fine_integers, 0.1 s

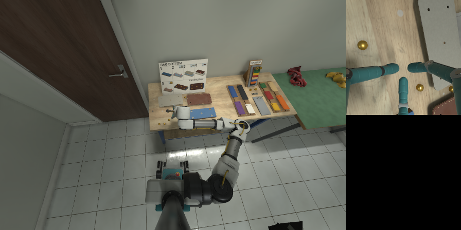R 576 -17 917, 47 17 -87, 76 -57 31, 16, tips 0 -14 199, 13 7 200, -12 7 200. Base. Camera 125 -7 1781, 44 1 -90, 1 -100 0
57624,-1736,91674,25963,14193,7806,1587,0,-1426,19912,1265,704,19961,-1238,710,19958,0,0,0

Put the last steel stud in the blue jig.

57671,5562,91692,25795,15153,8309,1587,0,-1378,19907,1276,700,19956,-1159,649,19956,7,-9,1
